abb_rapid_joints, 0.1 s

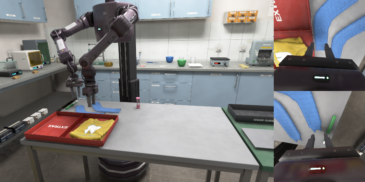R joints 65 21 -109 86 -60 -22 105, 386 -63 85, 0 0 -100, 76 -65 0, 33. L joints 74 34 -120 92 -49 -16 79, 411 169 86, 3 -1 -100, -92 -40 -2, 37. Torso joints 931. Base. Camera 975 1063 509, -71 -63 -32, -66 75 -2
T_ROB_R: MoveAbsJ [64.9,20.6,-108.9,86.2,-60.3,-21.5,104.6], vmax, fine, tool0;
T_ROB_R: g_MoveTo 32.5;
T_ROB_L: MoveAbsJ [73.6,34.3,-120.2,92.0,-49.3,-16.1,79.2], vmax, fine, tool0;
T_ROB_L: g_MoveTo 36.9;
Set_torso [930.8];
Set_base [0.0,0.0,0.0];

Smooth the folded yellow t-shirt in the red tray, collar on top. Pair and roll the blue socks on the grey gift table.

T_ROB_R: MoveAbsJ [65.2,18.4,-110.2,84.5,-59.4,-20.9,99.7], vmax, fine, tool0;
T_ROB_L: MoveAbsJ [73.1,36.2,-121.1,92.9,-48.2,-16.3,80.5], vmax, fine, tool0;
Set_base [0.0,-0.1,0.0];
